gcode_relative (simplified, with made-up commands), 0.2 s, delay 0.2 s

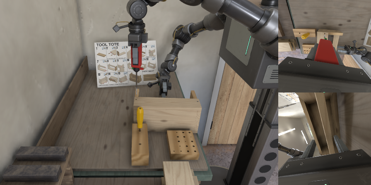R 395 -172 110, 9 99 -8, -1 -8 -100, 62. L 554 -39 382, 0 0 -100, -25 -97 0, 42. Base. Camera 585 860 741, -4 -86 -51, -100 4 1

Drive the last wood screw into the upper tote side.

T2 G91 G1 X0.0 Y0.0 Z0.0 A0.0 B0.0 C0.0 S32.3
